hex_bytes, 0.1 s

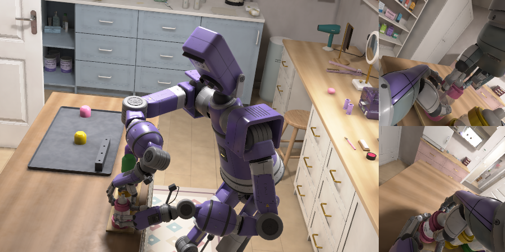R -127 1056 1424, -1 100 -1, -98 0 22, 47, tips 14 15 125, 24 77 125, 6 76 125, -11 43 56. L -122 1098 1421, -82 31 49, 51 0 86, 49, tips 15 -14 124, 24 -78 125, 6 -78 125, -10 -43 56. Base. Camera 1155, 5 46 89, 99 -10 0

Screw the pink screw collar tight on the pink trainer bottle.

7FE7FD7FB7FC7FA7F2AA47F87B180B80381C80B80082F809800800800800800800800800800A3D800800800800800800800800800800800800800800800
